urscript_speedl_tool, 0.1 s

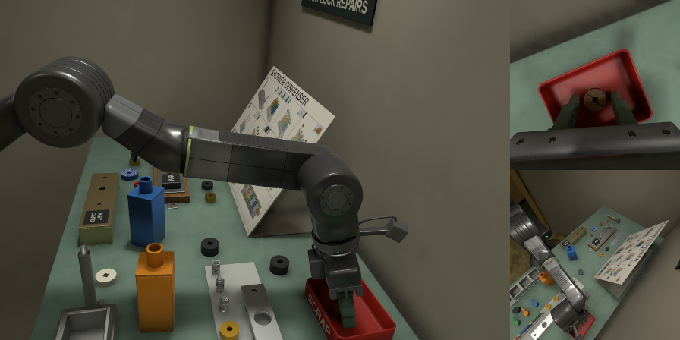R 183 475 474, 27 96 -1, -3 0 -100, 47. Camera 498, 3 45 89, 100 -8 0

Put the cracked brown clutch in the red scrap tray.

speedl(in_tool([0.000, 0.000, 0.000, 0.00, 0.00, 0.00]), a=5)
rq_move(145)
